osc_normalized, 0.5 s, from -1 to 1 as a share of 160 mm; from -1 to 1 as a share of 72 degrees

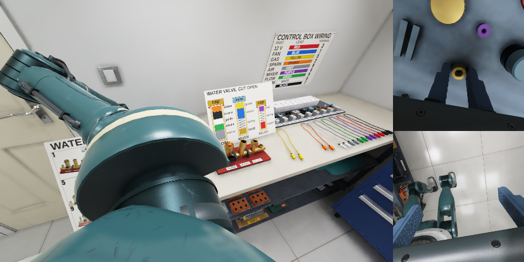R 308 -280 368, 0 0 -100, 0 -100 0, 110. L -81 664 31, 2 -1 -100, 99 16 1, 24. Base. Head 71 38. Camera 57 81 533, 26 74 -62, 95 -33 0

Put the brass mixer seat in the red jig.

[0.000, 0.000, 0.000, 0.000, 0.000, 0.000, -1.00, 0.020, 0.000, 0.061, 0.000, 0.000, 0.000, 0.81, 0.000, 0.000, 0.000, 0.000, 0.000]
